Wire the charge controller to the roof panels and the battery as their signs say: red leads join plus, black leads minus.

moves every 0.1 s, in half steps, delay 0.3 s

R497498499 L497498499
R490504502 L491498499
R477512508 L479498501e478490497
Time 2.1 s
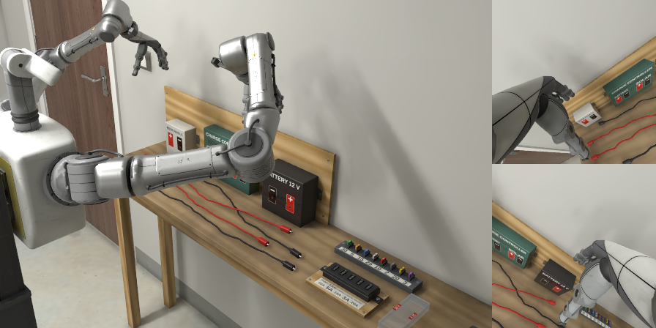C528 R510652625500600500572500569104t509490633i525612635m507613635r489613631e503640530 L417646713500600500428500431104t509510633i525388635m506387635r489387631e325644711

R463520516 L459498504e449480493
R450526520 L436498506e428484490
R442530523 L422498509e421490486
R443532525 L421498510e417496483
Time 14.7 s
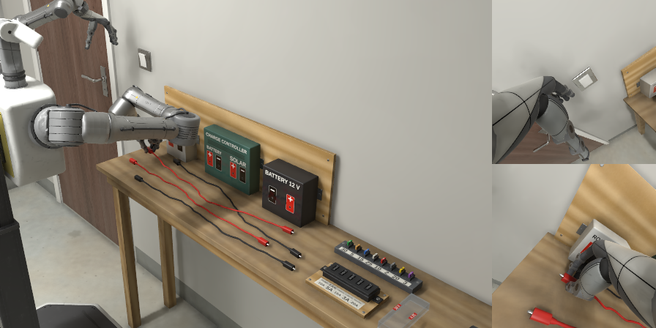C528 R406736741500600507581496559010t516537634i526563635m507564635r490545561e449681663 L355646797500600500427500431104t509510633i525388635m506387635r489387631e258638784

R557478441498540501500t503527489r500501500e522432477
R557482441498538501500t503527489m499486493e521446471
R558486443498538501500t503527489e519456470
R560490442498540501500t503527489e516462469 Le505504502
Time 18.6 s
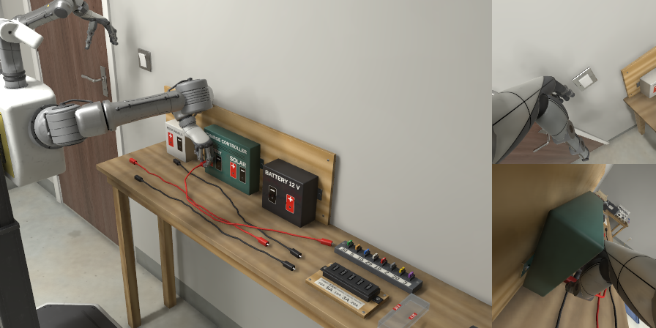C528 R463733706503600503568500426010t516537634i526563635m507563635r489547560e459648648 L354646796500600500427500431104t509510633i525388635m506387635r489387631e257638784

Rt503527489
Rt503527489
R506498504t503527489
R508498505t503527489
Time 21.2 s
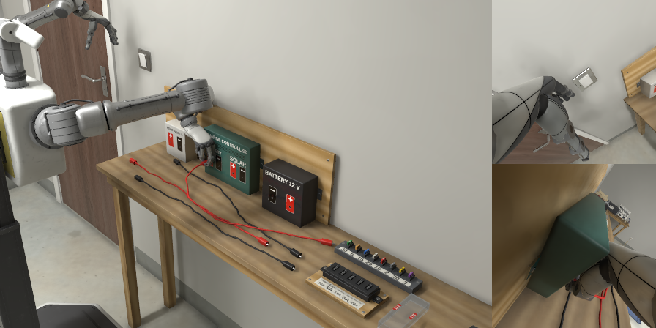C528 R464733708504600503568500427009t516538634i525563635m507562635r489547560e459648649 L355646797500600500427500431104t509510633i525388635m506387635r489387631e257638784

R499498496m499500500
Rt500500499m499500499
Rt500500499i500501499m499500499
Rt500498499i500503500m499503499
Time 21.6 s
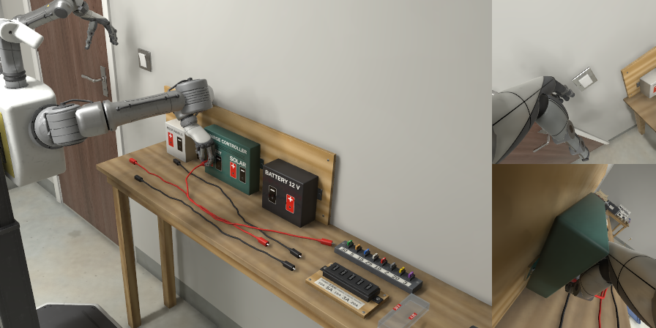C528 R464733708503600503568500426013t516535634i525565635m508564636r489547560e459648649 L355646797500600500427500431104t509510633i525388635m506387635r489387631e257638784

Rt499493500i500508500m499508500r500498504
R499492496r500499505
R495480493t499497500i501503500m500503500r500499506
R488466491499496498500t500501500r500499506
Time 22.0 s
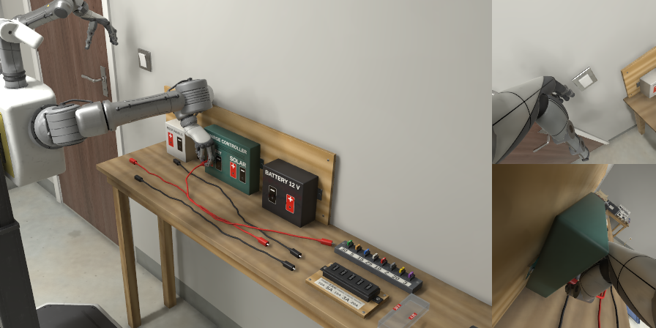C528 R464733707503600503568500426017t516533633i525567635m507567635r489547560e459648649 L355646797500600500427500431104t509510633i525388635m506387635r489387631e257638784

R478460493501488496500m500499500r500499505
R471466496499478492500r500499504
R467480502498472488500
R467492508498468488500
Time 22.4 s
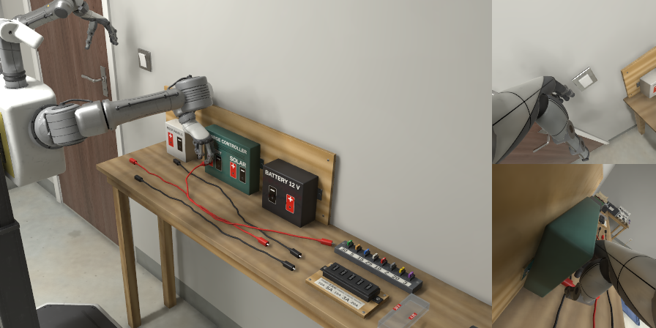C528 R462728707504600503570499428026t515529634i526572635m507572635r489544569e459645648 L355646797500600500427500431104t509510633i525388635m506387635r489387631e257638784

R467496510500466487500
R467496510499466485500
R467496508499466485500
R467496508500468487500
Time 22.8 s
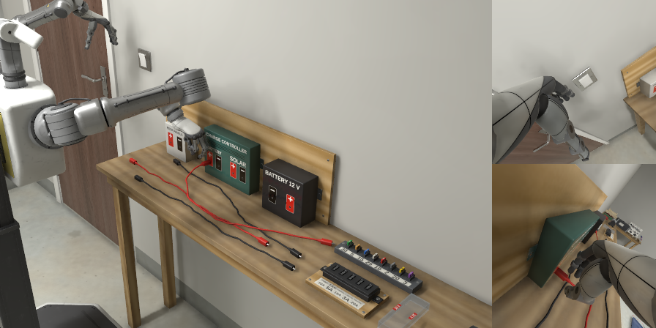C528 R455725708512599504583492445025t515530634i526572635m507571635r489544571e458640650 L354646797500600500427500431104t509510633i525388635m506387635r489387631e257638784

R467498510500468487500
R470500511497466486500
R471500513497466486500
R473498512500466487500
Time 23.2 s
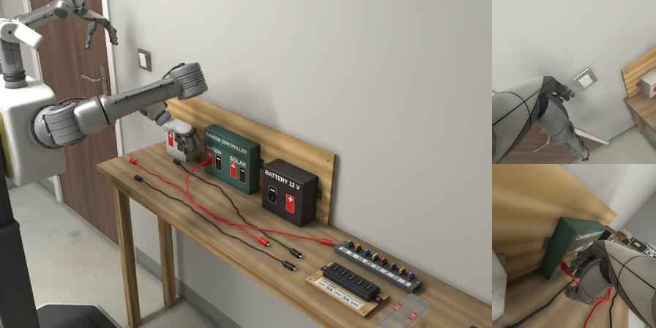C528 R449724711520598507593483467025t515530634i526572635m507571635r489544571e455637654 L354646797500600500427500431104t509510633i525388635m506387635r489387631e257638784

R473500512500466487500
R473500514500468487500
R476502515500468487500
R478502516500466487500
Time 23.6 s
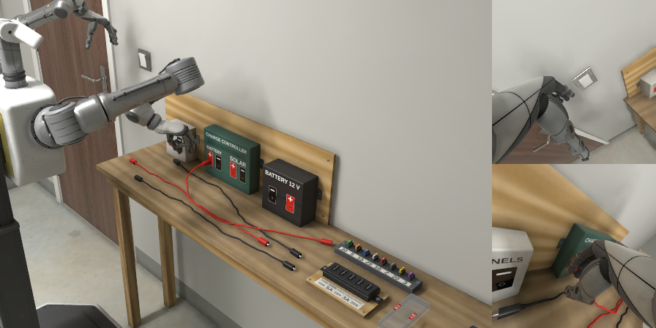C528 R443724714528595512596473492025t515530634i526572635m507571635r489544571e452635659 L354646797500600500427500431104t509510633i525388635m506387635r489387631e258638784

R479504518500466487500
R479502518500466487500
R478502516499466485500
R481506518502466487500
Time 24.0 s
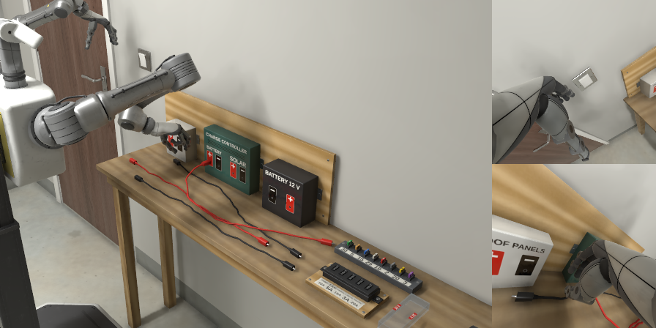C528 R438725719533592519592464516025t515530634i526572635m507571635r489544571e449633663 L354646797500600500427500431104t509510633i525388635m506387635r489387631e258638784

R483512519500468487500
R490520521500472489500t500502500i500498500m500497500
R497536520499480492500t500503500i500496500m500496500
R504542516500488494500i500496500m500496500
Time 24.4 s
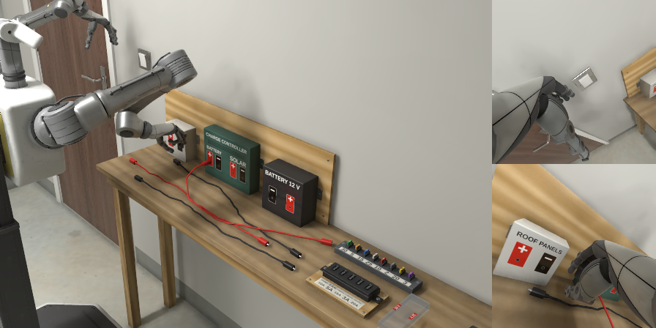C528 R434726724537589527581455539025t515530634i526572635m507571635r489544571e445632667 L354646797500600500427500431104t509510633i525388635m506387635r489387631e258638784

R508534510501494497500t500503500i500496500
R505520502t500501500i499499500
R502508499t501510498i499496499m500495498r500500498
Rt500500501i500499500m501500500r501500500
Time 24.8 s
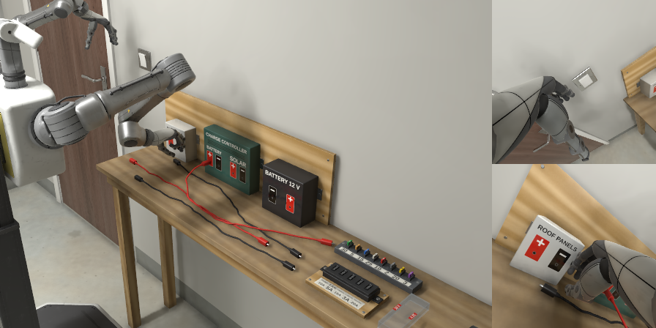C528 R434734729538587531572451549018t516533634i526568635m506567635r489544571e444636671 L355646797500600500427500431104t509510633i525388635m506387635r489387631e258638784

Rt500504499i500498499m500498499
Rt499497501i500501501m500502501r500500501
hold
R501498496
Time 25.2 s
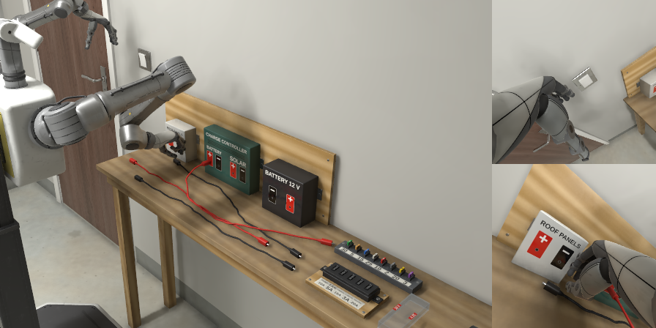C528 R434736729538587532572451549012t516537634i525565635m507565634r490544571e444638672 L354646796500600500427500431104t509510633i525388635m506387635r489387631e258638784

R497502499
R494514506499500503500
R490526512498500505500
R488532513
R490530512
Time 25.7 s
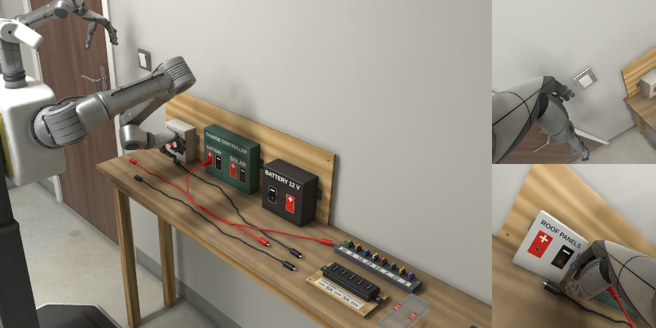C528 R434737730537587532572451549014t516535634i525566636m507566635r489544571e443640673 L354646796500600500427500431104t509510633i525388635m506387635r489387631e258638784

R492524507
R495516504
hold
R496500495500498500500
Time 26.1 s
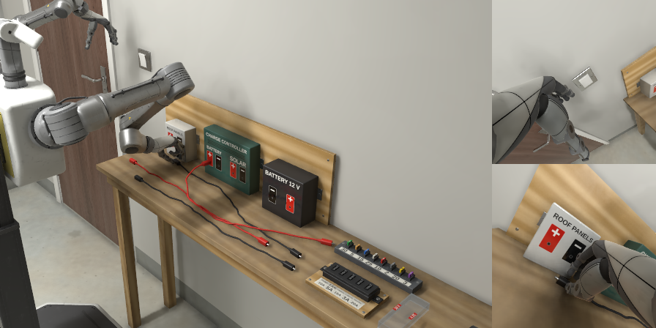C528 R432743733536588531573453550014t516535634i525566636m507566635r489544571e442644675 L355646797500600500427500431104t509510633i525388635m506387635r489387631e258638784

R492498490500494500500
R487498488500490500500
R481498483500486500500
R478498480500484500500
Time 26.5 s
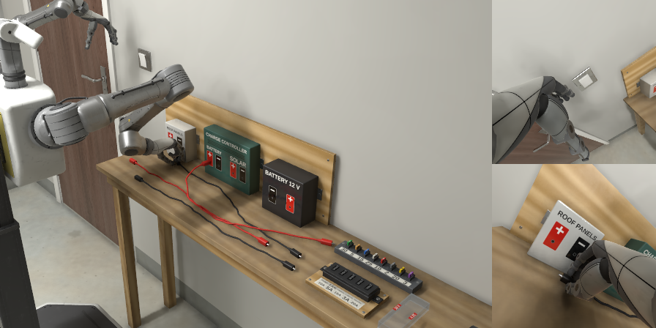C528 R431745733535588531572453551014t516535634i525566636m507566635r489544571e442646676 L355646797500600500427500431104t509510633i525388635m506387635r489387631e258638784

R480500480501484502500
R483500483501486502500
R487498488500490500500
R491498493500494500500
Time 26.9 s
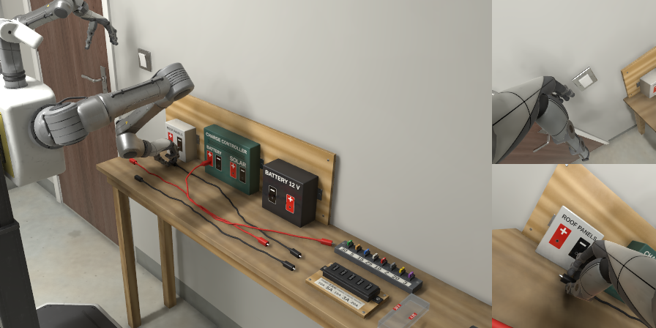C528 R426745730532588535567453558014t516535634i525566636m507566635r489544571e442645676 L354646797500600500427500431104t509510633i525388635m506387635r489387631e258638784

hold
R499494496t499497500i500503500m500502500
R501482496498500501500t499494500i500506500m500506500
R503476497495500504500t499495500m500505500
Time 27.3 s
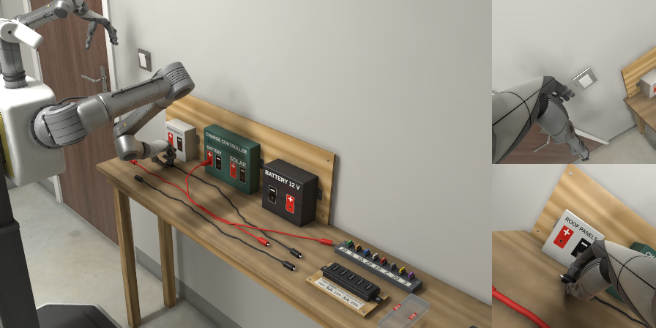C528 R424745728529588537563453562015t516535634i525566636m507567635r489544571e442644675 L355646797500600500427500431104t509510633i525388635m506387635r489387631e258638784

R509480497490500512500
R516484496483502519500
R518486496478504523500
R518488496477504523500
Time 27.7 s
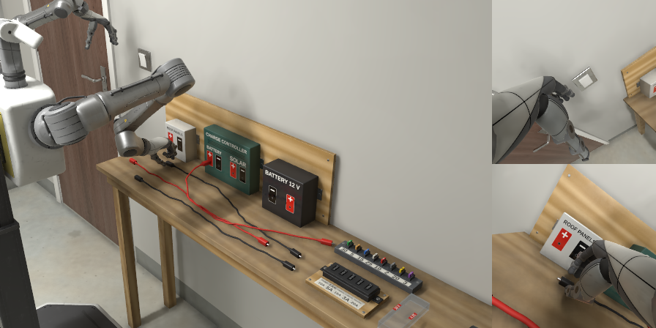C528 R424742728527590534564457564025t515530634i525571636m507572635r489544571e443641674 L354646797500600500427500431104t509510633i525388635m506387635r489387631e258638784

R518488496477502523500
R516488496480502522500
R514490497483502519500
R510492498488502513500
